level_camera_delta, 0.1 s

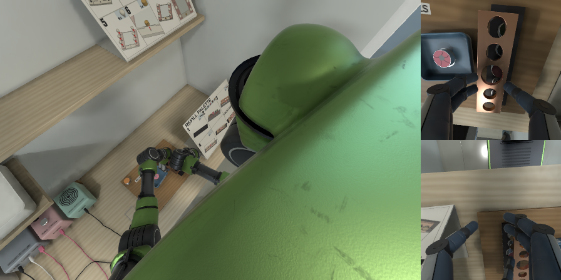R -94 884 310, -1 100 -2, -57 -2 -82, 44, tips 0 -31 145, 12 30 147, -12 30 147. L -234 905 320, 1 100 -5, 58 3 81, 42, tips 0 30 145, 12 -29 146, -12 -29 146. Base. Camera 969, 0 88 47, 100 0 0

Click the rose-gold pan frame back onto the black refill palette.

R500500500t500499500i500499500m500500500 L508509513501500499486t500468489i500527490m500528489 B500500500
